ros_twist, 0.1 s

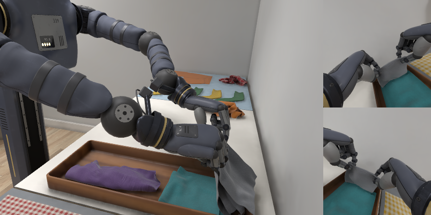R 764 -182 128, 35 40 -84, 87 19 46, 0, tips 17 41 123, 17 56 125, 7 45 62, -10 42 56, -22 42 51. L 749 -87 129, 45 -32 -84, -89 -5 -46, 0, tips 15 -40 123, 16 -56 124, 7 -45 63, -10 -43 56, -22 -42 51. Base. Camera 833 -617 401, -39 86 -34, 90 43 4

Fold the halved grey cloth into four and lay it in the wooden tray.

right_twist: {linear: {x: 0.000, y: 0.000, z: 0.000}, angular: {x: 0.00, y: 0.00, z: 0.00}}
right_gripper: {position: 0.000}
right_thumb: {thumb_x: 0.000, thumb_y: 0.000, thumb_z: 0.000}
right_index: {index_x: 0.000, index_y: 0.000, index_z: 0.000}
right_middle: {middle_x: 0.000, middle_y: 0.000, middle_z: 0.000}
right_ring: {ring_x: 0.000, ring_y: 0.000, ring_z: 0.000}
right_little: {little_x: 0.000, little_y: 0.000, little_z: 0.000}
left_twist: {linear: {x: 0.000, y: 0.000, z: 0.000}, angular: {x: 0.00, y: 0.00, z: 0.00}}
left_gripper: {position: 0.000}
left_thumb: {thumb_x: 0.000, thumb_y: 0.000, thumb_z: 0.000}
left_index: {index_x: 0.000, index_y: 0.000, index_z: 0.000}
left_middle: {middle_x: 0.000, middle_y: 0.000, middle_z: 0.000}
left_ring: {ring_x: 0.000, ring_y: 0.000, ring_z: 0.000}
left_little: {little_x: 0.000, little_y: 0.000, little_z: 0.000}
cmd_vel: {linear: {x: 0.000, y: 0.000}, angular: {z: 0.00}}
